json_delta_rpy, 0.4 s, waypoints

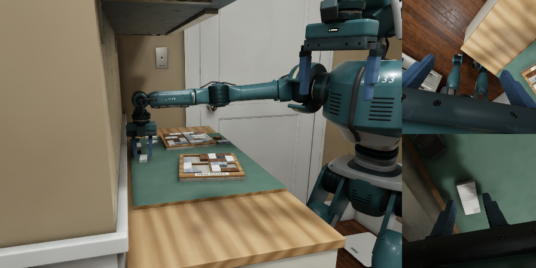R 505 -613 40, 0 0 -100, -85 52 0, 45. L 480 96 335, 0 0 -100, 0 -100 0, 110. Base. Camera 1024 361 398, -62 -74 -25, -77 64 -1

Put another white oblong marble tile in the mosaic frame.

{"right": {"position": {"x": -0.9, "y": 0.6, "z": -7.5}}, "left": {"position": {"x": 0.0, "y": 0.0, "z": 0.1}}, "base": {"forward": -0.1, "left": 0.0, "turn_left": 0.0}}
